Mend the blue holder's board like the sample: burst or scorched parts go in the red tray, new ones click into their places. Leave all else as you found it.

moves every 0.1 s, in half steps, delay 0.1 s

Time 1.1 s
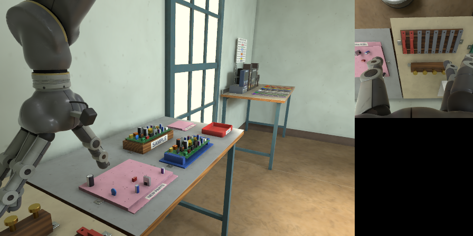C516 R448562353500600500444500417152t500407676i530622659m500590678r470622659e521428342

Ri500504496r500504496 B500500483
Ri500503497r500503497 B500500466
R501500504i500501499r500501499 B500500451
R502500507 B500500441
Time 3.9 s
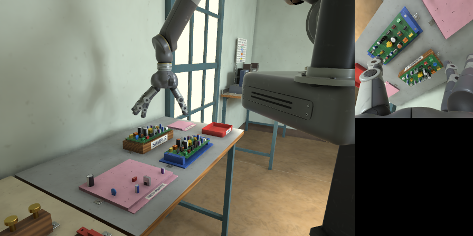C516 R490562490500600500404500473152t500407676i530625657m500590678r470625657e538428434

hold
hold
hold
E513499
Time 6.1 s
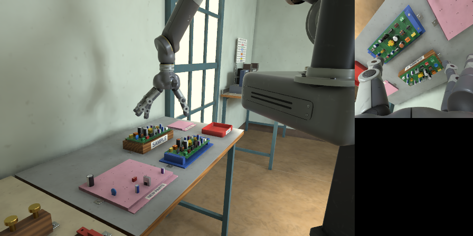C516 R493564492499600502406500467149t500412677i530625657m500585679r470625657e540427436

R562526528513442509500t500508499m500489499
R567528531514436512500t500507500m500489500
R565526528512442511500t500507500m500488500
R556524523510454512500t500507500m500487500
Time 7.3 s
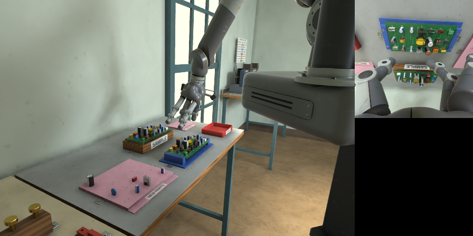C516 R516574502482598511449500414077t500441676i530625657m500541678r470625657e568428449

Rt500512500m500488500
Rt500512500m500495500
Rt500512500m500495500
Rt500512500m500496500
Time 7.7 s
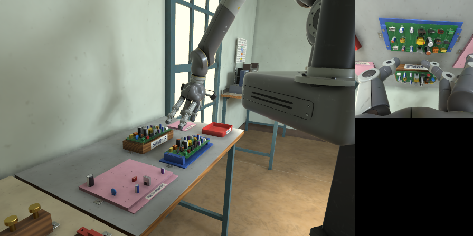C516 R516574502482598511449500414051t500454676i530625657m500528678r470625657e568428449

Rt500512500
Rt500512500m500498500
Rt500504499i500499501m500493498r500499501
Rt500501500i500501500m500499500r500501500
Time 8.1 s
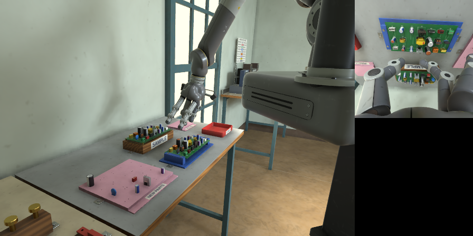C516 R516574502482598511449500414036t500465676i530625657m500525678r470625657e568428449

R500496500t500508500m500496500
R500484500t500511500m500497501
R501470498t500511500i500499501r500499501
R501466494499504502500t500505500m500496500
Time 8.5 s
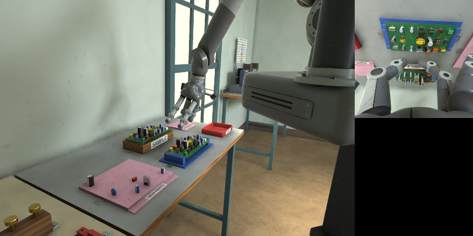C516 R516572502482598511449500414023t500474676i530625657m500521678r470625657e568427449

R499468488499508502500t500502499m500495498
R500472482500512500500t500506498i500497502m500490497r500497502
R500478475500518500500t500500501i500500499m500501500r500500499
R499498468499532502500t500503500i500500499m500498500r500500499
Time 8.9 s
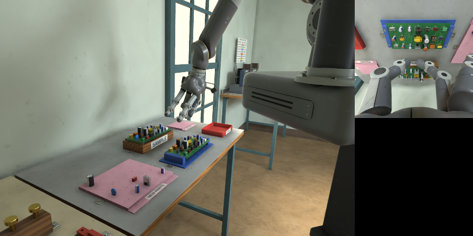C516 R516565500482598512444500417011t500480675i530623658m500514676r470623658e569421444

R500520462498544504500t500499501i500503498m500505502r500503498
R498528461498550504500
R500528462499552502500
R500526462499554502500
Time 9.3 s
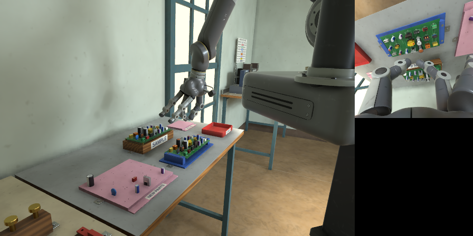C516 R516568492484597516421497438012t500481676i530625656m500516678r470625656e561418438

R501526464501554503500
R500528466501552503500
R500528466501552503500
R500530466502552501500
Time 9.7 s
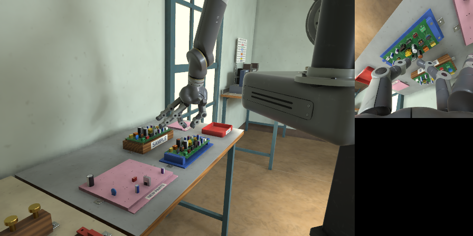C516 R516574484489597521403495475013t500481676i530625657m500517678r470625657e546419431

R499532468502548501500
R498536470502546501500
R500536475502540501500
R500536482502526501500
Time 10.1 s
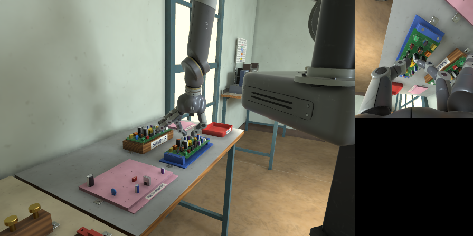C516 R516581477497597524401493514013t500481676i530625657m500517678r470625657e532423424

R500534491500512500500
R501532494500506500500
R500530496
R499526497
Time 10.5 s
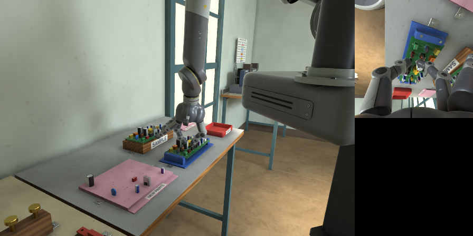C516 R516588475500597525404493527013t500481676i530625657m500517678r470625657e525430423

R501520498500500500500
R500510500
hold
hold
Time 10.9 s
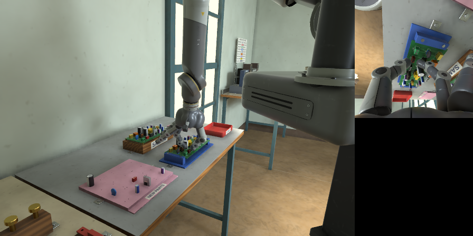C516 R516593474500597525404493528013t500481676i530625657m500517678r470625657e523433425

hold
R503506499
R504510497
R502512496
R501512498
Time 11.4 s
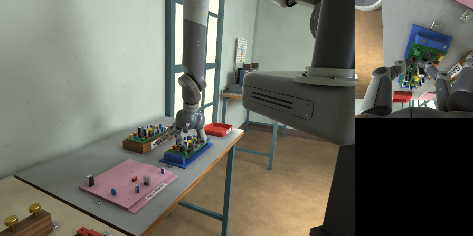C516 R516595474500597525404493528013t500481676i530625657m500517678r470625657e523434425

R500510500
hold
R500502500
hold
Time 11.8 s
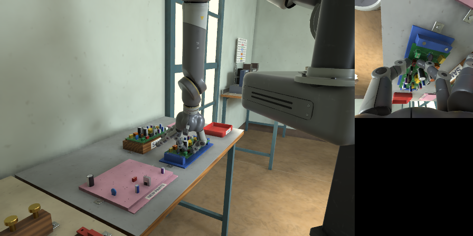C516 R516597474500597525404493528013t500481676i530625657m500517678r470625657e522436426

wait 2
R500500500t500505500m500495500
R499500502
Rt500505500m500495500
Rt500502500m500501500
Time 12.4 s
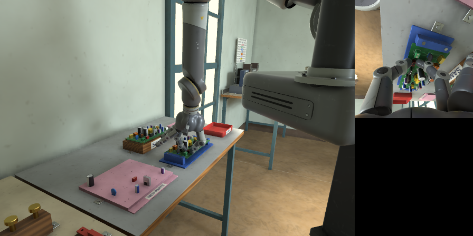C516 R516597474500597525404493528008t500484676i530625657m500515678r470625657e522436426

Rt500503499i500499501m500495498r500499501
Rt500505498i500496503m500491497r500496503
Ri500494505m500491497r500494505
Rt500505498i500494505r500494505
Rt500506498i500492506m500492497r500492506
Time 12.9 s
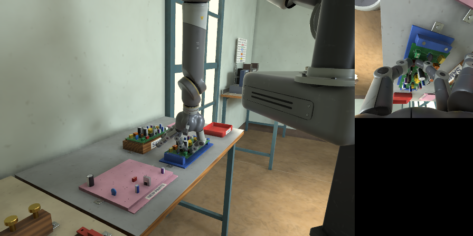C516 R516597474500597525404493528005t500485676i530622659m500513678r470622659e522436426

R499502502i500492506m500491497r500492506
Ri500492506r500492506
R498504504i500492505r500492505
hold
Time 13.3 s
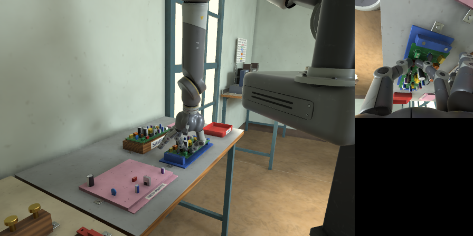C516 R516597474500597525404493528005t500485676i530612667m500513678r470612667e522436426

Rt500505498i500497502m500494498r500497502
hold
hold
Ri500501499r500501499
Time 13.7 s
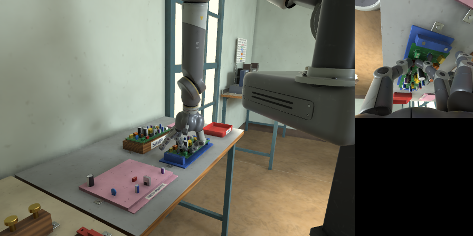C516 R516597474500597525404493528005t500484676i530607670m500513678r470607670e522436426

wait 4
R500502504
hold
R501500503
R501498503
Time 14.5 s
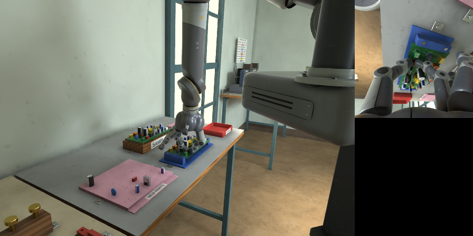C516 R516597474500597525404493528005t500484676i530608669m500513678r470608669e522436426

R501498503m500493497
R500496500t500506498i500499501m500491497r500499501
R500494500t500507497i500496502m500490496r500496502
R500492500t500508497i500494503m500489496r500494503
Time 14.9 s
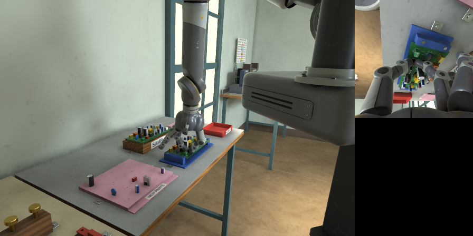C516 R515596474500597525404493528004t500485676i530608669m500512678r470608669e522435426

R500492500t500509497i500494503m500488495r500494503
R500494500i500493504r500493504
R500492500
Ri500494503m500487495r500494503
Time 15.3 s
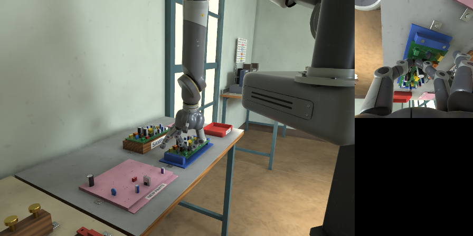C516 R515594474500597525404493528003t500486676i530601673m500512678r470601673e523434425

hold
hold
hold
R500476500
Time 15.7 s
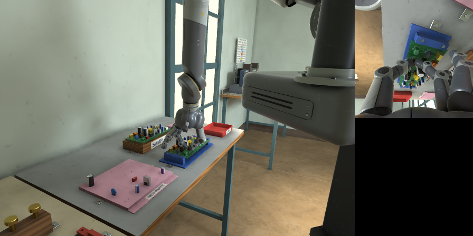C516 R515594474500597525404493528003t500486676i530596676m500512678r470596676e523433425

R503452504
R509440516
R516442534
R531462566497504501500
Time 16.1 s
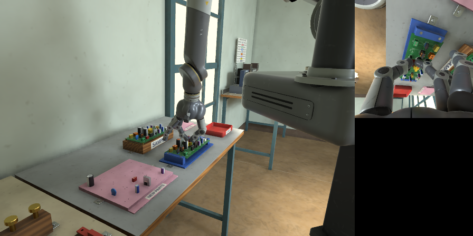C516 R517583476499597525404492527003t500486676i530596676m500512678r470596676e527427422

R543486593496504503500
R552502607496504503500e556518573
R554506608498506504500e555528572
R551508604497506505500e560530570
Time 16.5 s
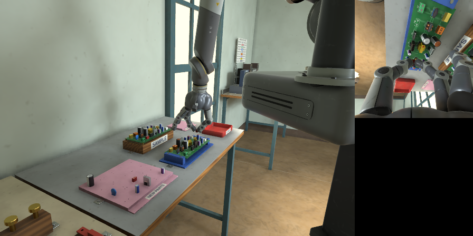C516 R527581497499597523405492531003t500486676i530596676m500512678r470596676e538426433

R552506607497506505500
R553506610497506505500
R551508609497506505500
R552508607497506505500
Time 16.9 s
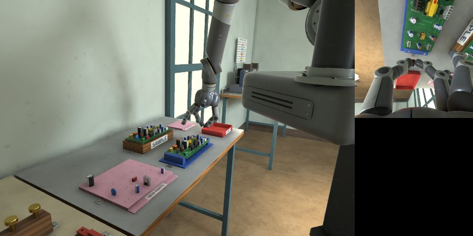C516 R538582521497598521407490535003t500486676i530596676m500512678r470596676e550434447

R552506607497506505500
R552506607500506504500
R550508606500504504500
R548514598500504504500
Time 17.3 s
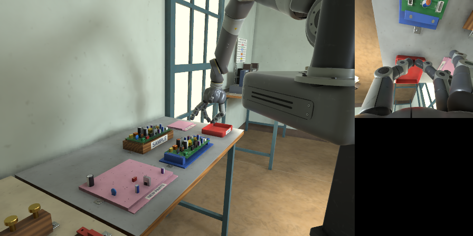C516 R550584544495598519409488540003t500486676i530596676m500512678r470596676e562447459

R541520585
R528530558502502501500
R514534530502502501500
R503522511
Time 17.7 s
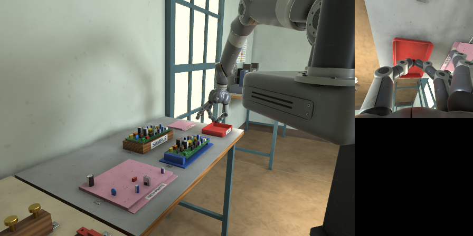C516 R557589560494598517410487542003t500486676i530596676m500512678r470596676e569464466

hold
hold
R498500499
hold
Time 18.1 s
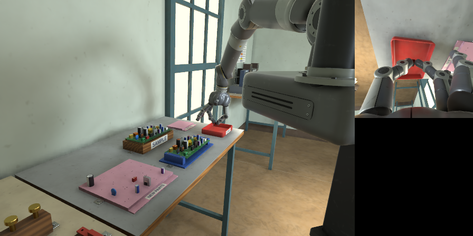C516 R558591561493598518410486542003t500486676i530596676m500512678r470596676e570467467

hold
R500516500
R498530499
R498538499
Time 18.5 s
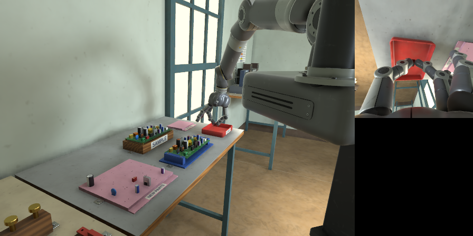C516 R557592561493598518410486542003t500486676i530596676m500512678r470596676e570468467

R498538499
R500532500
R500526500
R500514500
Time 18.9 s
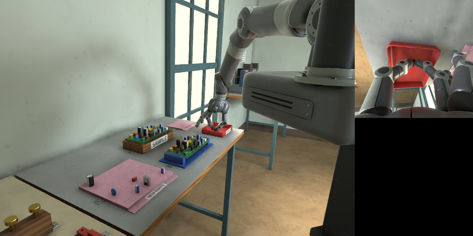C516 R557601561493598518410486542003t500486676i530596676m500512678r470596676e570475468

hold
hold
R500502500500498500500
hold
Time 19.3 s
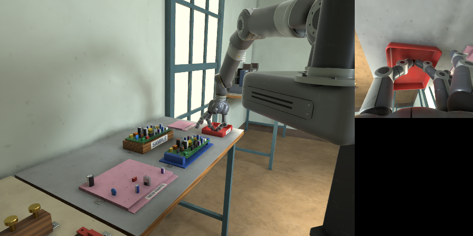C516 R557602561493598518410486542003t500486676i530596676m500512678r470596676e570476468

hold
Rt500506497i500499500m500490496r500499500
Rt500502499m500497499
Rt500499500i500501500m500501500r500501500
Rt500498500i500501500m500502500r500501500
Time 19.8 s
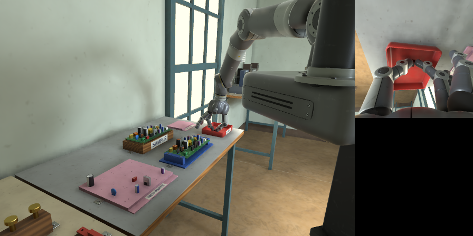C516 R557602561493598518410486541004t500485676i530595676m500513678r470595676e570476468

Rt500496500m500503500
Rt500495500m500504500
hold
Ri500514492r500514492
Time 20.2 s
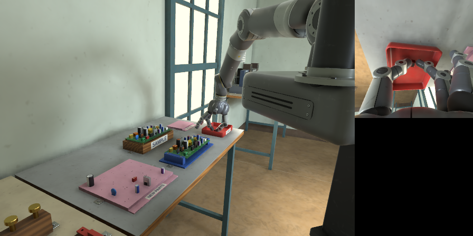C516 R557603561493598518410486541011t500482676i530596676m500516678r470596676e570477468

Ri500519489r500519489
Ri500520488r500520488
R500496500i500516489r500516489
R500476500i500510492r500510492
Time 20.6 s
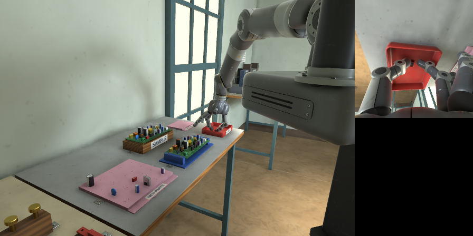C516 R557603561493598518410486541015t500480676i530610668m500518678r470610668e570477468

R500454500i500506495r500506495
R497438496i500503497r500503497
R493434487i500504496r500504496
R480440460497502501500i500503497r500503497e484422478
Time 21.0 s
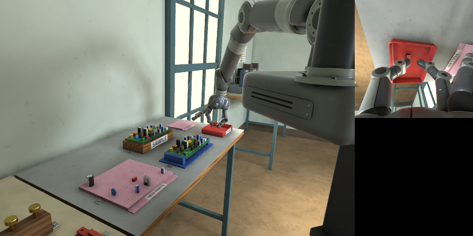C516 R557594560493598519410486541015t500480676i530622659m500518678r470622659e570469467

R470454429496502503500i500504496r500504496e477412470
R458472408495502504500e476416465
R454484399495504504500e478426465
R452492395493504505500
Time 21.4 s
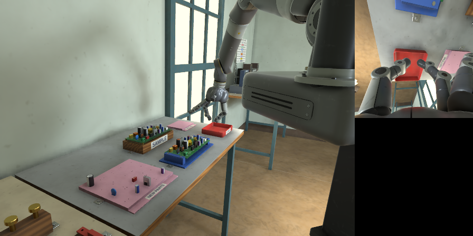C516 R552584550492598518410485542015t500480676i530622660m500518678r470622660e566450461

R451490392493504505500
R451490392494504506500
R451490392494504508500
R452492395492502507500
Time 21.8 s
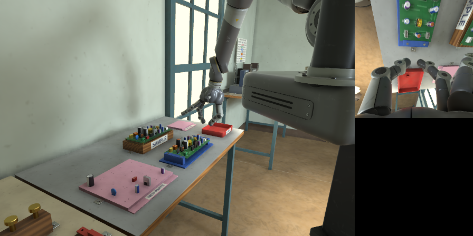C516 R541582526488598515413482545015t500480676i530622660m500518678r470622660e562436453

R453492396493502505500
R455498401495502504500
R457508409495502504500
R470526437
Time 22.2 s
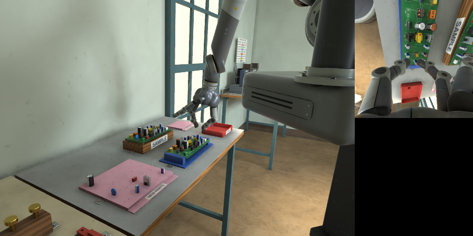C516 R529580500483598512415480548015t500480676i530622660m500518678r470622660e560427446

R484542466
R494544486
R500536496
R500518500
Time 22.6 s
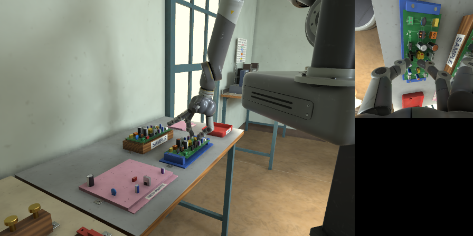C516 R524587491482598510415480549015t500480676i530622660m500518678r470622660e558430448

hold
hold
R502500501
hold
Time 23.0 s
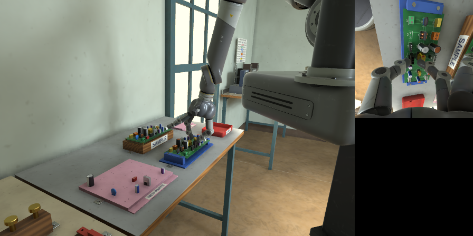C516 R524590491482598510415479549015t500480676i530622660m500518678r470622660e558432449

hold
R500506500
R501514498
R501518498
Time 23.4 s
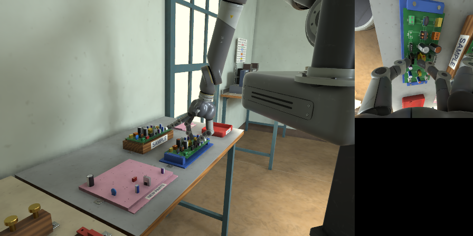C516 R524591491482598510415479549015t500480676i530622660m500518678r470622660e558432449

R500514500
R500508500
hold
R500502500
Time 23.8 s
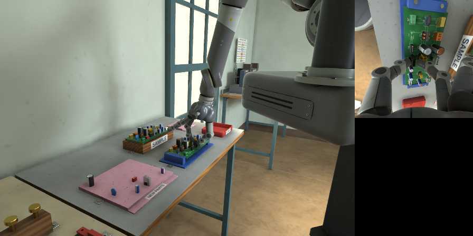C516 R524593491482598510415479549014t500480676i530622660m500517678r470622660e558435451

hold
Rt500504500i500503497m500497500r500503497
Rt500505500m500496500
Rt500505500m500496500
Rt500505500m500496500
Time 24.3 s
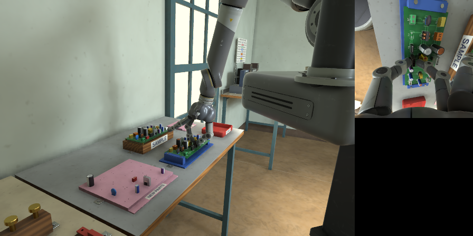C516 R524593491482598510415479549009t500483676i530621660m500515678r470621660e558435451

Rt500504498i500503497m500494498r500503497
R500500500t500513494i500500499m500480491r500500499
Rt500521489i500497503m500468482r500497503
Rt500523488i500494505m500466480r500494505
Rt500523488i500494505m500466480r500494505
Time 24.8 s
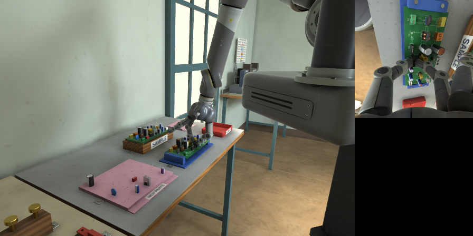C516 R524594491482598510415480549004t500485675i530617663m500512677r470617664e558435451

Ri500493505m500466481r500493505
Ri500494504r500494504
Ri500496503r500496503
R500498500i500495503r500495503
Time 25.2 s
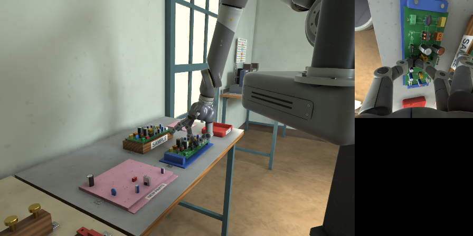C516 R524593491482598510415480549003t500486675i530610669m500512677r470609669e558435451

R500494500
R500488500i500498501r500498501
R500472500i500497501r500497501
R503458504
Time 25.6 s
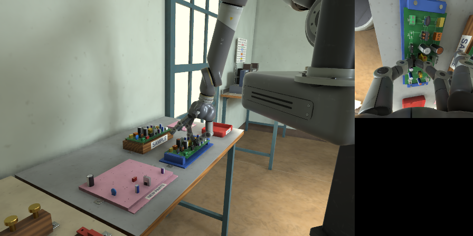C516 R524591491482598510415479549003t500486675i530606672m500512677r470605672e558434450

R512446520i500496502r500496502
R523444542503502499500i500494503r500494503
R541464572505504498500e509490496
R554490594506504497500e509516516
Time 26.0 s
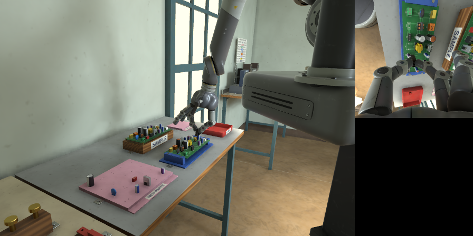C516 R528580497483598512416479549003t500486675i530600674m500512677r470600674e560426446

R557506605507506495500i500497501r500497501e512532529
R560508609508508493500
R561506607511508492500i500497501r500497501
R559506606513508493500
